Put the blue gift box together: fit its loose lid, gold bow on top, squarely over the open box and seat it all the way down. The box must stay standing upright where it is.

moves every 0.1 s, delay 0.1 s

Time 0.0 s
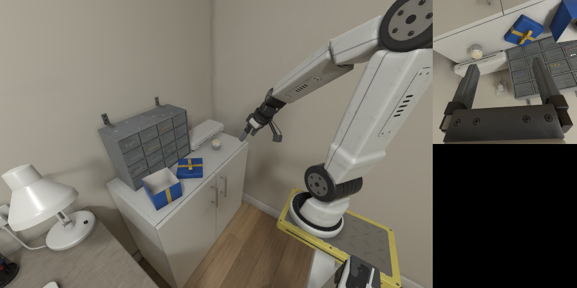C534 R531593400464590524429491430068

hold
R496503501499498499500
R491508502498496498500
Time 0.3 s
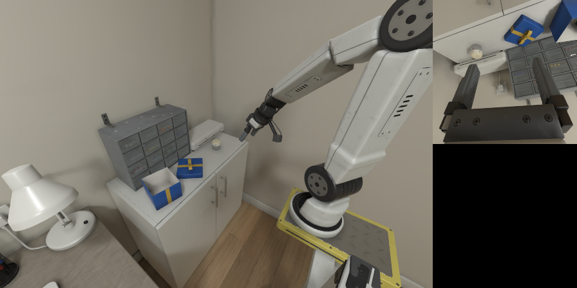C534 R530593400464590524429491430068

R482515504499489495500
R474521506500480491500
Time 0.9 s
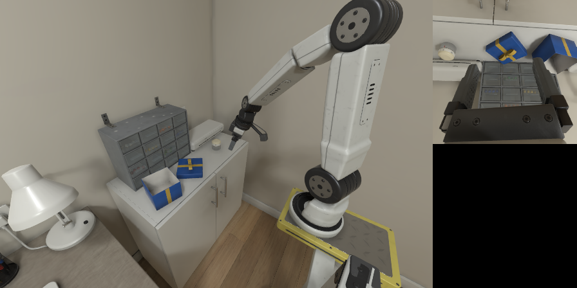C534 R517604403476596514465505407068

R479518507508470488500
R479518507508470488500
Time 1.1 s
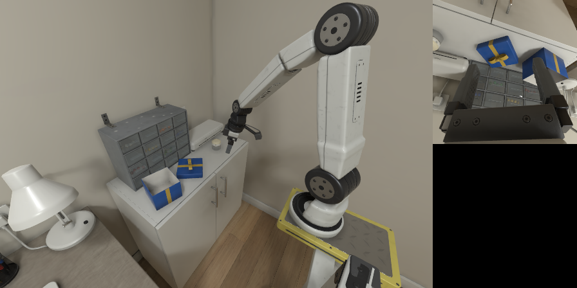C534 R511609405483597516493515401068

R478518507508470488500
R478518507508469488500
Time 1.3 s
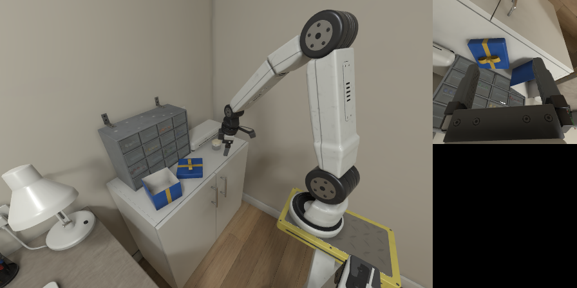C534 R506613407489598519516520403068

R478518508508469488500
R477519508509470488500
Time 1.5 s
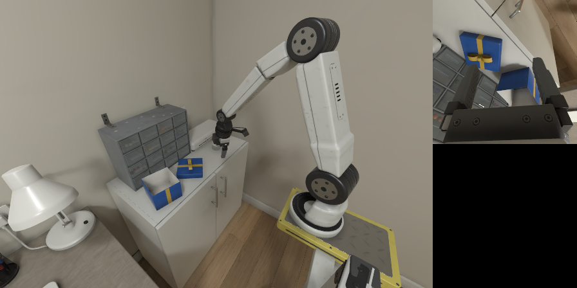C534 R503616408492597521535523409068

R477519508509470489500
R477519508508470489500
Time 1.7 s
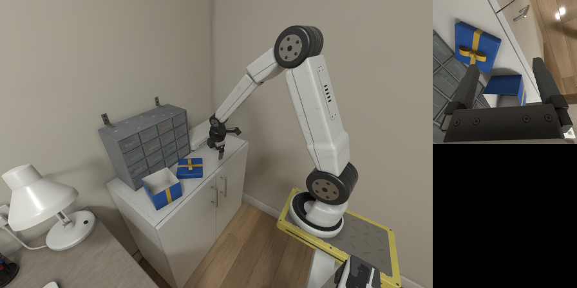C534 R497621410496596527561524424068

R477520509508469489500
R476520509508469489500
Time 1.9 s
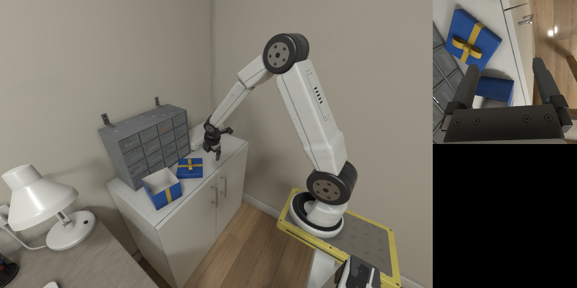C534 R493624412497595531574523437068

R476520509509470489500
R476521509509470489500
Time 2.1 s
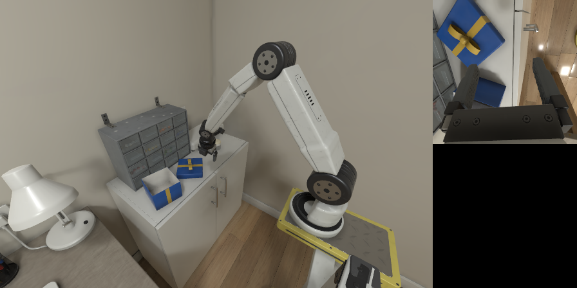C534 R488628414497593536588519457068

R475522510508469489500
R474523510508469489500
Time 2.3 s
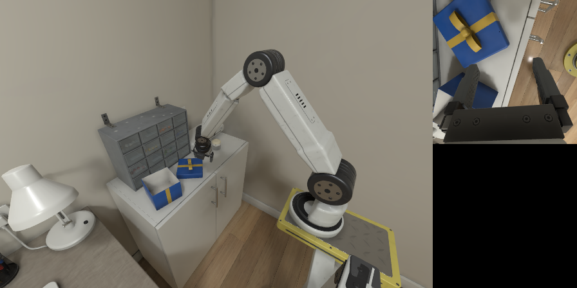C534 R481634416496591542598512485068

R472527512508473490500
R470533513507477493500
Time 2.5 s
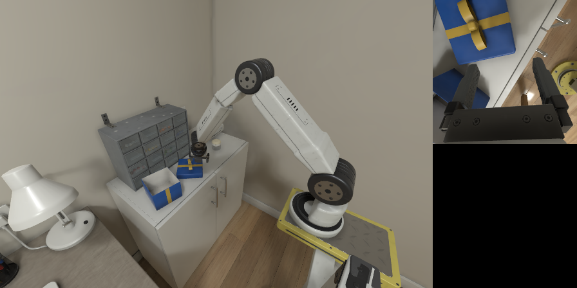C534 R475640419493588546600504506068

R474531512504485496500
R484522509502493498500
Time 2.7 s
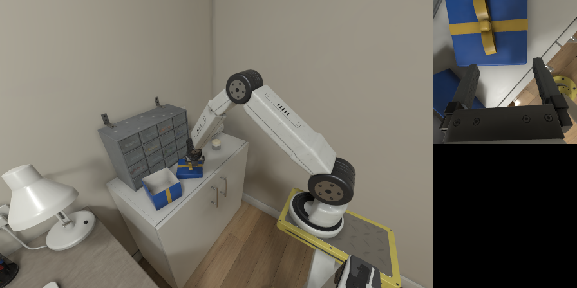C534 R470647421491587548598500519068

R492512506
hold
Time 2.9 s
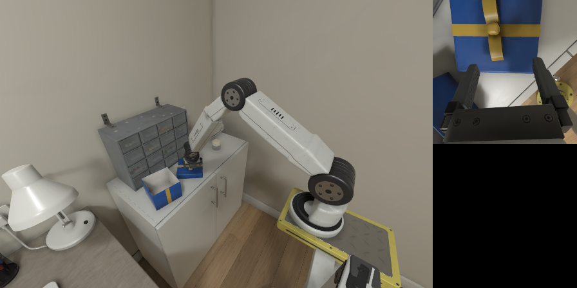C534 R468650423490587549598499520068

hold
hold
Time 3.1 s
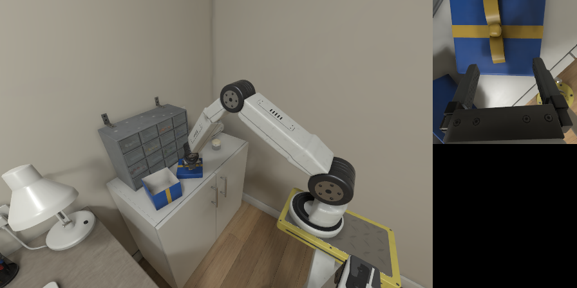C534 R467650423490587549598499520068

hold
R496503506500499500494
R492508512500498500476
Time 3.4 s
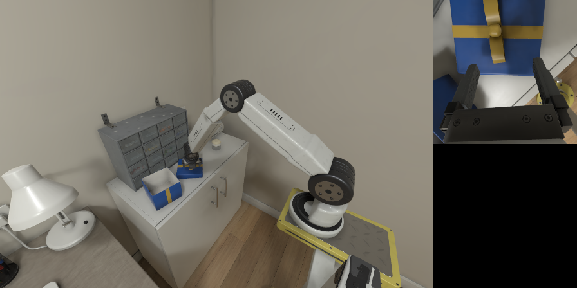C534 R467650424490587549598500521067

R491513516500498500500
R492515517500497500494
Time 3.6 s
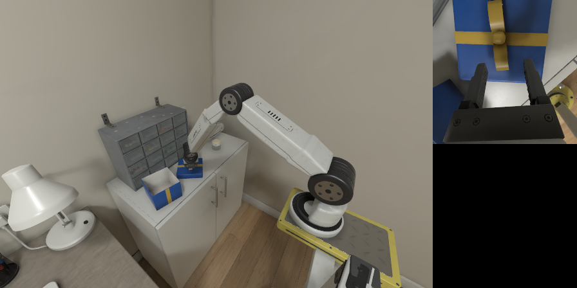C534 R465653427489587548598500522044

R495514513
R497510508
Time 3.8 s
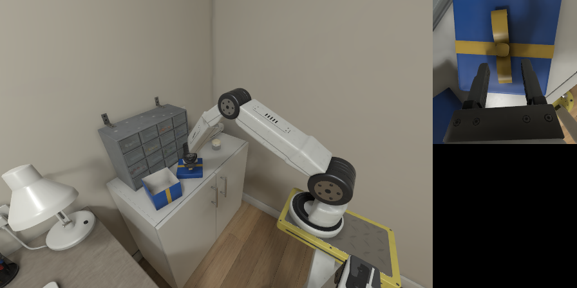C534 R464655430489587548597499524040

R498506504
hold
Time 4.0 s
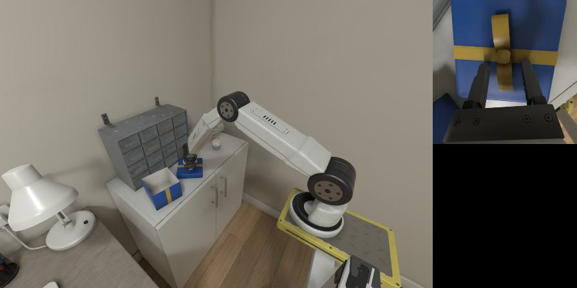C534 R463657431489587548597499524040

hold
R500500500500500500460
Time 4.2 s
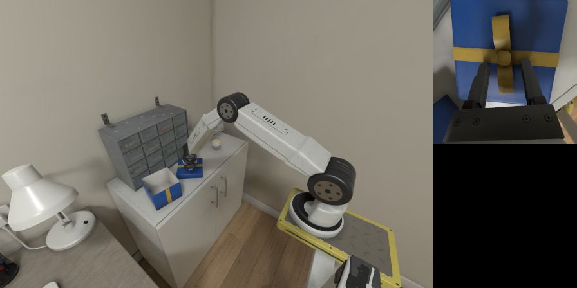C534 R463658431489587548597499524040

hold
hold
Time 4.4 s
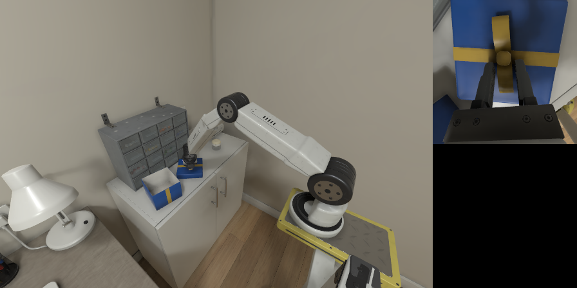C534 R463658431489587548597499524018

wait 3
R503495498
R506488495
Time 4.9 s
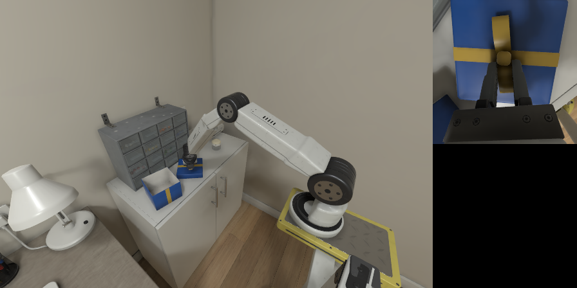C534 R463658431489587548597499524017

R510476494
R513465494
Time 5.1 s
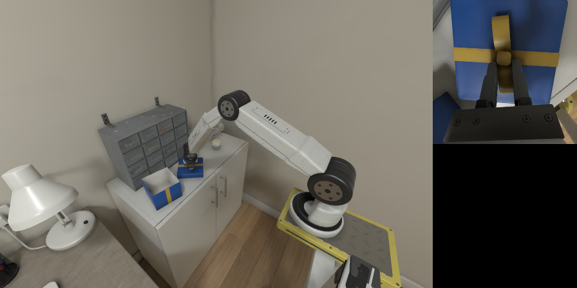C534 R465654430488587548597500524017

R514455496500496501500
R511450497499492501500
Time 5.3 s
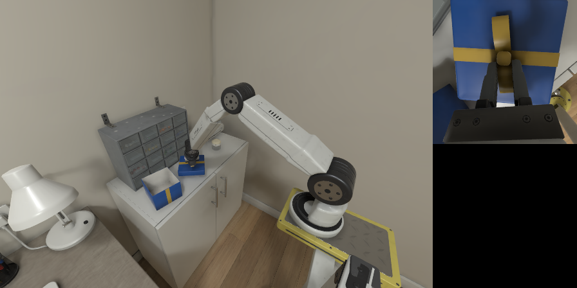C534 R468646429488587548597500525017

R505452493498488500500
R497457486498485500500
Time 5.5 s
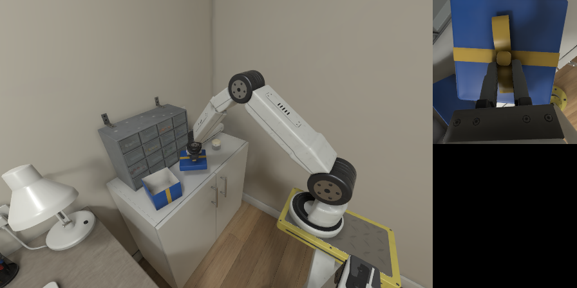C534 R470635428484587546595501532017

R485471475498484501500
R473486464498483501500
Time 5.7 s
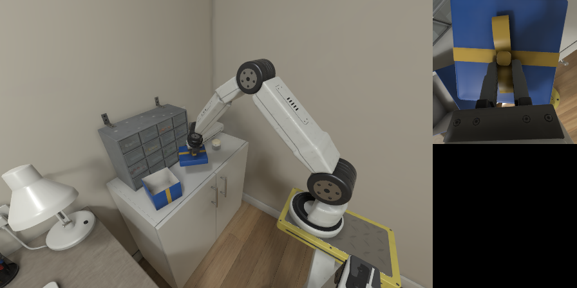C534 R469626424478588543591502542017

R467496457498482501500
R465499456498481501500
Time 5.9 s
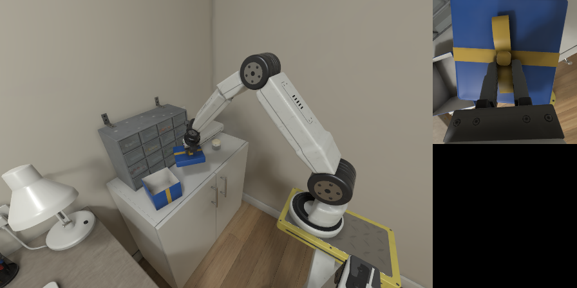C534 R462625416473588538585503553017

R465501456498482501500
R464503457498483501500
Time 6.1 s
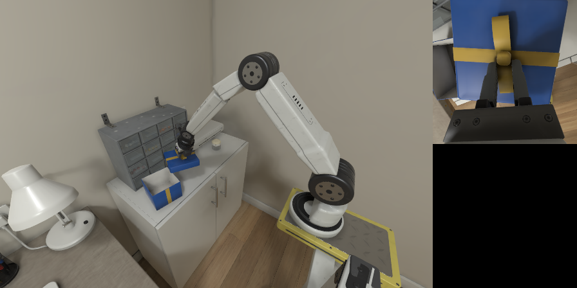C534 R455625406467589533576504564017

R466505462498487500500
R469508468499492500500
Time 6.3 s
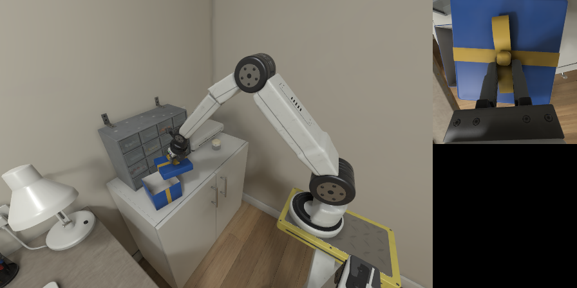C534 R449625399464589529570505571017

R477510477
R485509487
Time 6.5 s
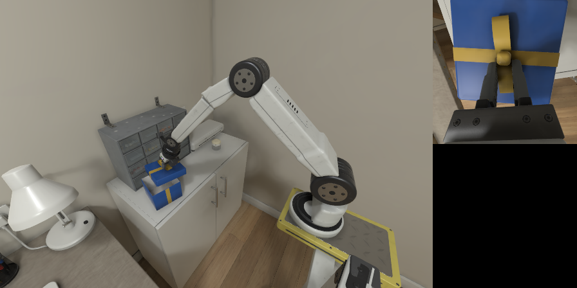C534 R442627392462589526566506575017

R492505495
hold
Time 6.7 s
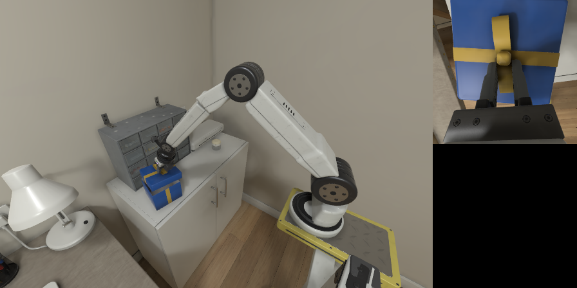C534 R439629389462589525565506576017

hold
hold
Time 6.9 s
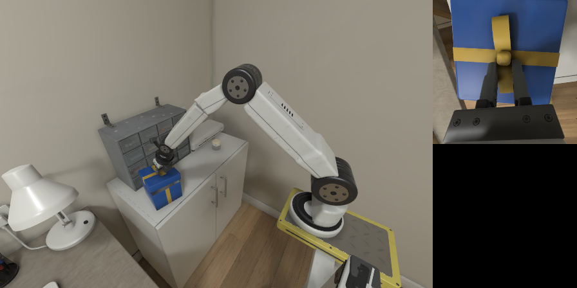C534 R438629389462589525565506576017

hold
hold
hold
R500500501
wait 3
R500501500
R500503500
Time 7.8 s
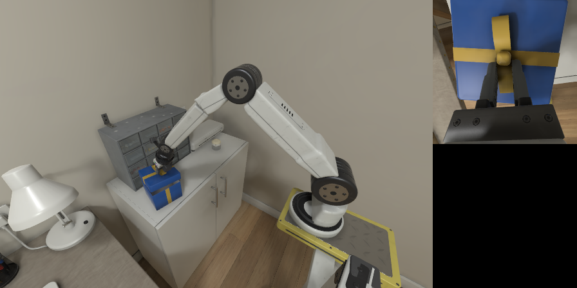C534 R438629389462589525565506576017

R500505500
R500506500
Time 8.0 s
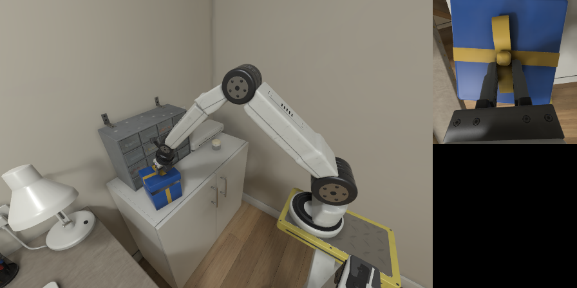C534 R438630389462589525565506576017

R501506500
R500505498
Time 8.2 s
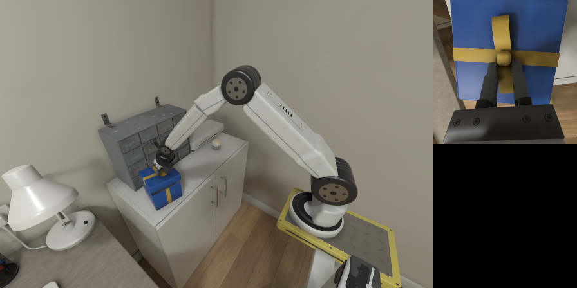C534 R438631389462589525565506576017

R500504496
R500503496
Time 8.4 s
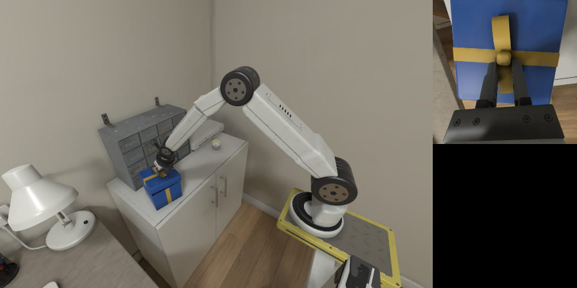C534 R438632389462589525565506576017

R500504498502500499500
R500505499503500499500
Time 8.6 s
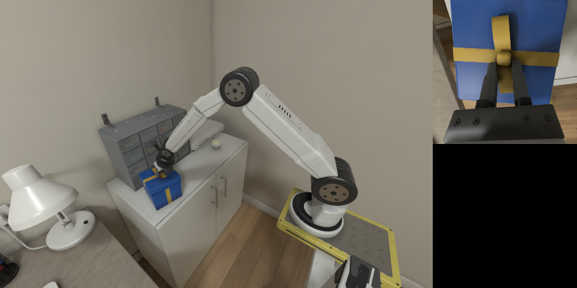C534 R438633388462589526565506576017

R500506499503500500500
R500506499504500500500
